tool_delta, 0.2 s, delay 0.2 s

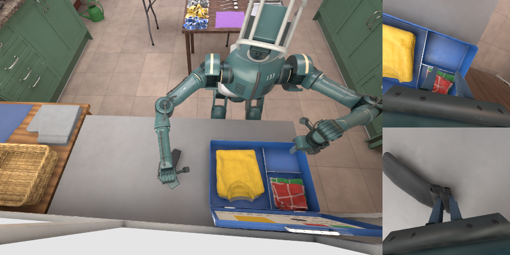R -154 922 184, -11 98 16, 54 19 -82, 15. L 446 760 263, -1 100 0, 100 1 3, 41. Base. Camera 1725, -4 89 46, 100 5 0

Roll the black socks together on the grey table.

R500500501500500500493 L500500500 B500500500
